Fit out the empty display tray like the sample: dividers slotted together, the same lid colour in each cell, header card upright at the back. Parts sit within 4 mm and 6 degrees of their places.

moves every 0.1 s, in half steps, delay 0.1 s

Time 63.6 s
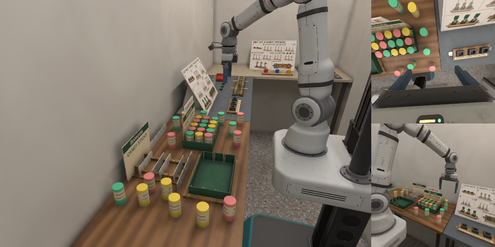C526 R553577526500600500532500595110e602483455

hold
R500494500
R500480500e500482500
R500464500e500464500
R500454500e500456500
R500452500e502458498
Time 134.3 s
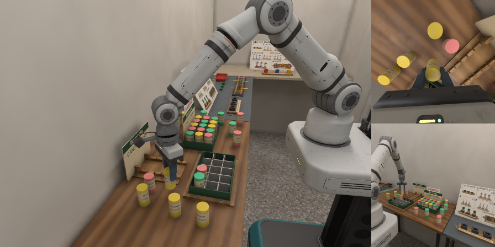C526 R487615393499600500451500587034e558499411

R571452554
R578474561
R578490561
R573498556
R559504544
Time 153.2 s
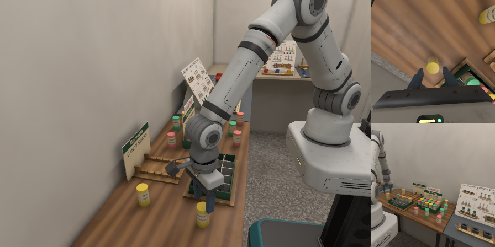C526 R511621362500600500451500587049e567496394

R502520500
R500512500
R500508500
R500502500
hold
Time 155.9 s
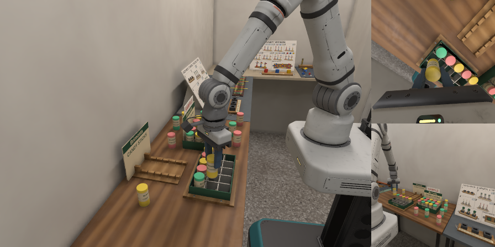C526 R520606391500600500451500587035e581481412

R498546500500502500500
R498558500
R500556500
R502550502
R502544500
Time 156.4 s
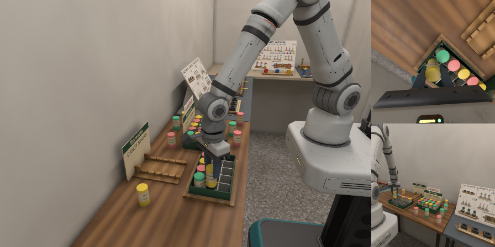C526 R520617391500600500451500587035e574486410

R500536500
R500526500
R500514500
R500508500500500502515
hold
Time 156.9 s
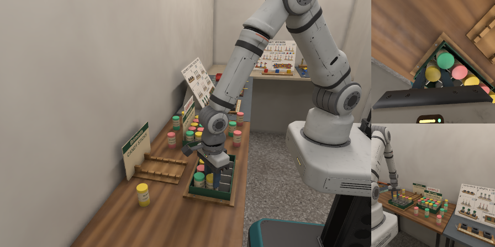C526 R520626391500600500451500587035e569490408

hold
hold
hold
hold
hold
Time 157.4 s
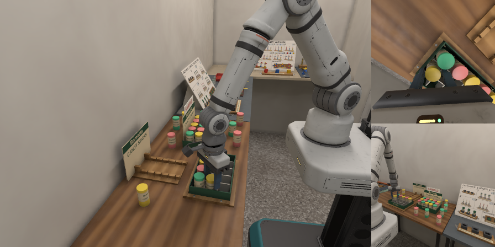C526 R520626391499600500451499587050e568490408

hold
R500496500
R500478500
R503458504
R512442523
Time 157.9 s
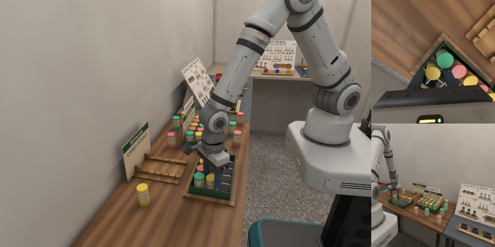C526 R520623391499600500451499587050e570489408

R523440547
R538462573
R545488592
R548500600500500498500
R550502602
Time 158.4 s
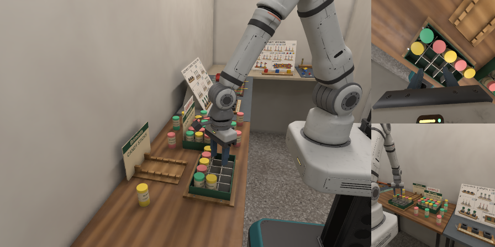C526 R529614409499600500451500587050e581480418

R552502601
R552502599
R550502600
R550502602
R550502602
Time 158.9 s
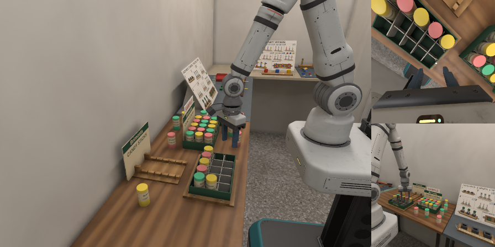C526 R543614436500600499451501587050e588475431

R550502602
R547502598
R545502592
R536502573
R524500553
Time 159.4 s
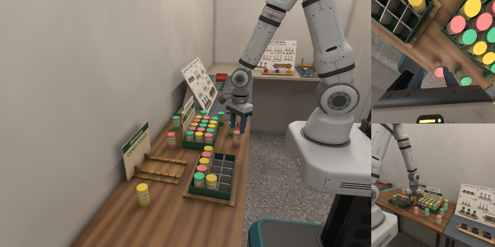C526 R556615462500600499451501587050e595474444

R512500528
hold
hold
hold
R496530501
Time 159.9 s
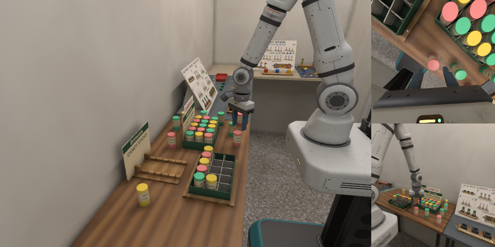C526 R558615467500600500451500587050e596474447

R494558499
R494558501
R498538500
R502520500
R500512500
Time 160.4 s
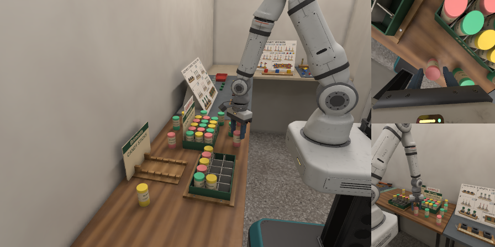C526 R557627467500600500451500587050e584480453

R500506500
hold
hold
R500500500500500500480
hold
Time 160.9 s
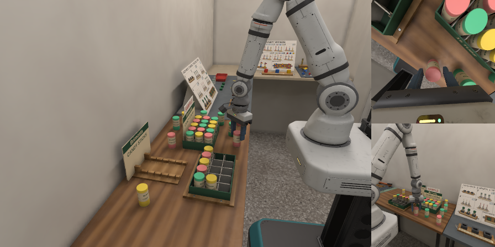C526 R557627467500600500451500587050e584481453

hold
hold
hold
hold
R500496500500500500494
R500480498
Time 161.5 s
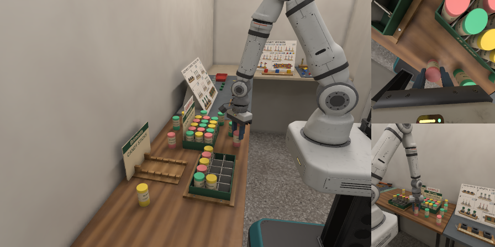C526 R557627467500600500451500587034e583481453

R497460494
R489440479
R480428465
R474422449
R471426440
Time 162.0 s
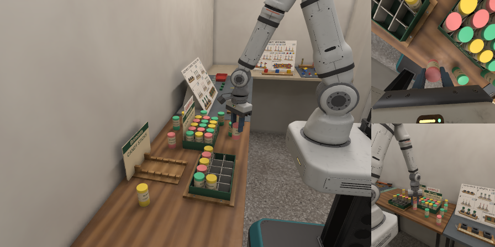C526 R553611460500600501451499587034e597473442

R462450427
R454476414
R452494408
R451502406
R451506406
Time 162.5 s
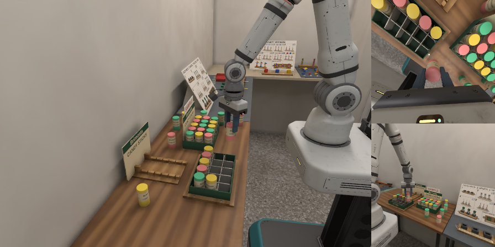C526 R543604440500600501451499587034e600471434

R451508404
R451508404
R451506406
R454506412
R457508418
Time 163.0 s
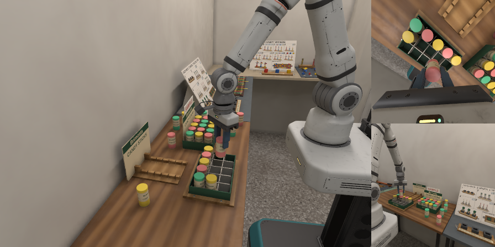C526 R530605414500600501451500587034e589475424

R466506434
R477504453
R488502476
hold
hold
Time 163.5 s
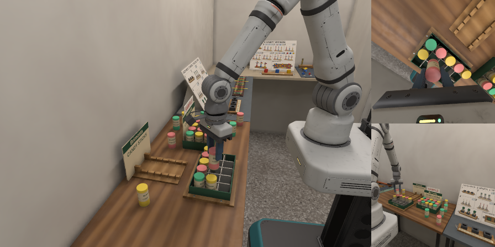C526 R523606401500600500451500587034e583479417

hold
R500522502
R500546502
R500558502
R502556502
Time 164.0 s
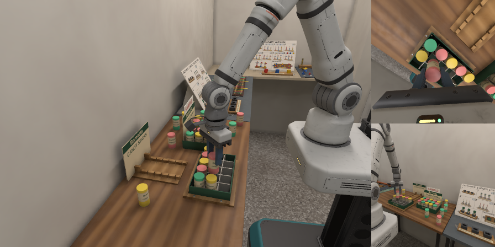C526 R523613402500600500451500587034e580481416

R502550502
R500544500
R500534500
R500524500
R502514500
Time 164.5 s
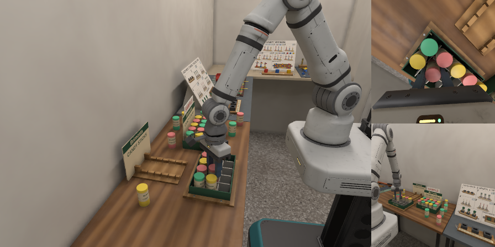C526 R523625402500600500451500587034e571487414

R500508500500500502515
hold
hold
hold
hold
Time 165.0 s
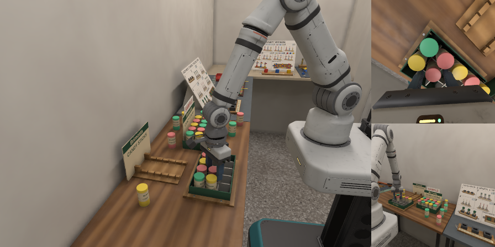C526 R523626402499600500451500587049e569488414

hold
R500496500
R500480500
R503460504
R509442521
R517440544
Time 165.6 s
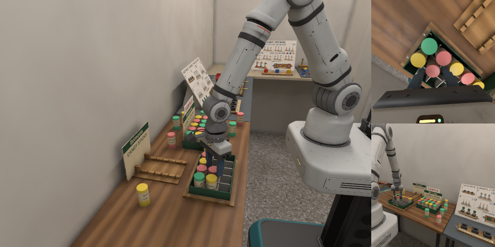C526 R524619404499600500451499587049e575484416

R525460571
R534486592
R538500601
R538502603
R538502603
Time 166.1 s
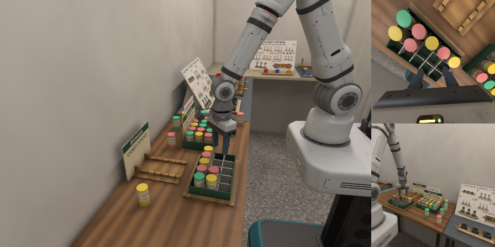C526 R532614425499600500451500587049e583478426

R538502605
R540502605
R540502603
R538502603
R538502603
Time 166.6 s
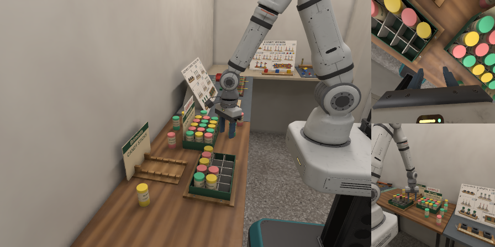C526 R542614453499600499451500587049e588476439

R538502605
R538502603
R536502600
R533502594
R528502575
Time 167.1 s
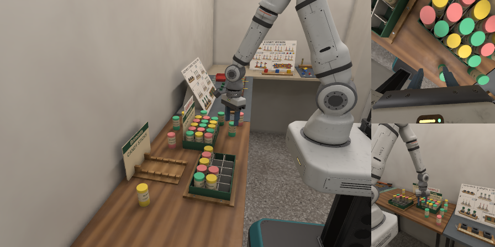C526 R553615480499600499451500587049e593476453

R520502554
R510500527
R502500510
hold
hold
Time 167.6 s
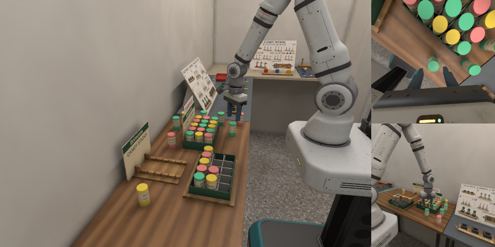C526 R556615490499600500451500587049e594477459

R500530502
R500558502
R498556502
R498536500
R502520500500500500500
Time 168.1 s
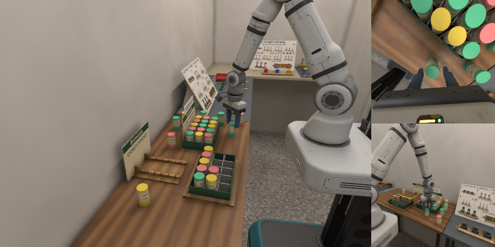C526 R556625490500600500451500587049e588482464

R502512500
R500506500
R500502500
hold
R500500500500500500480
hold
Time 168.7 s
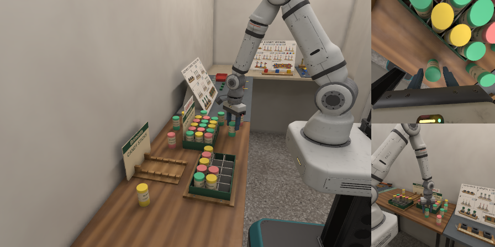C526 R556627490500600500451500587049e586484466

hold
hold
hold
hold
R500496500500500500494
R500480498
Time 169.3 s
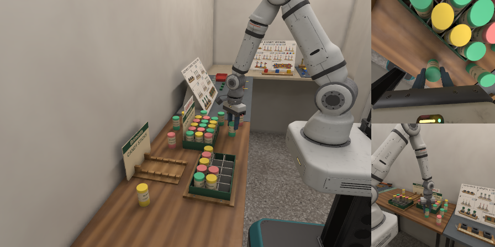C526 R556627490500600500451500587035e586484466

R497462494
R493442479
R486428464
R480422448
R476426437
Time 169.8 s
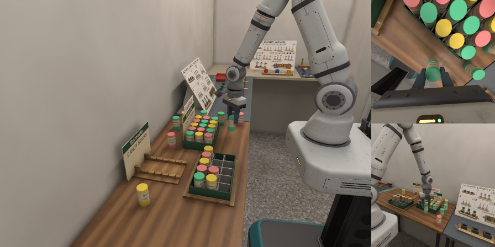C526 R554615486500600500451500587035e593477457

R470452424
R466478412
R463494404
R463500403
R463502403
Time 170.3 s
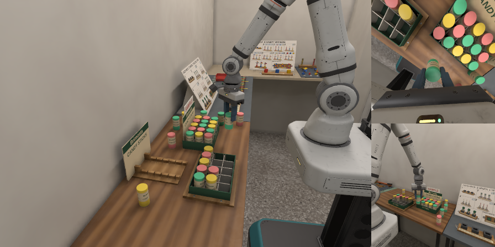C526 R546604464500600501451499587035e599472442

R461500403
R463500403
R463502403
R463502403
R463502403
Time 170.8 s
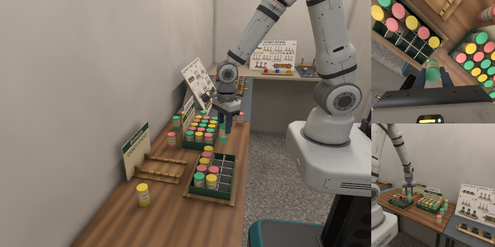C526 R536604438500600501451499587035e594473433

R463502406
R467506416
R474508433
R481510452
R490506475
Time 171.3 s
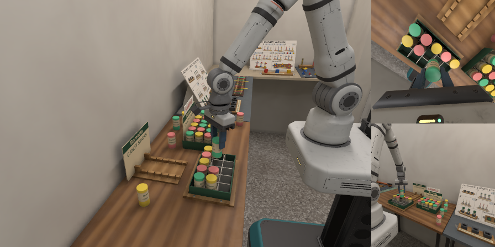C526 R527605415500600500451500587035e587476423

hold
hold
hold
R500522500
R500546500
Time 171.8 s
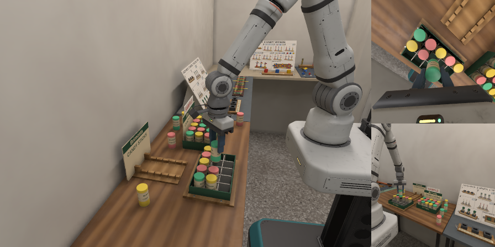C526 R526606412500600500451500587035e585477422

R500558500
R502556500
R502550500
R500544500
R500534500
